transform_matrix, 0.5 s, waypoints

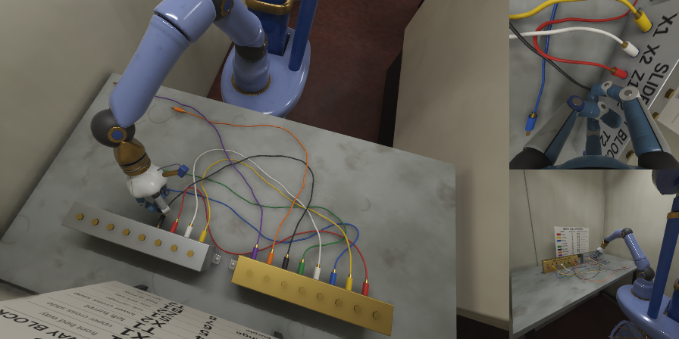R 657 -53 59, 40 29 -87, 92 -11 38, 11, tips 0 29 103, 6 1 142, -7 1 142. Base. Camera 701 199 676, -34 -9 -94, -30 96 2
matrix: -0.010 0.918 0.396 0.657 0.951 -0.113 0.287 -0.053 0.308 0.379 -0.872 0.059; gripper: 0.011; thumb: 0.000 0.029 0.103; index: 0.006 0.001 0.142; middle: -0.007 0.001 0.142
base: 0.000 0.000 0.000

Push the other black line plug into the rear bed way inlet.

matrix: -0.010 0.919 0.395 0.663 0.951 -0.113 0.287 -0.053 0.308 0.379 -0.873 0.059; gripper: 0.013; thumb: 0.000 0.028 0.102; index: -0.005 -0.003 0.135; middle: 0.008 -0.004 0.132
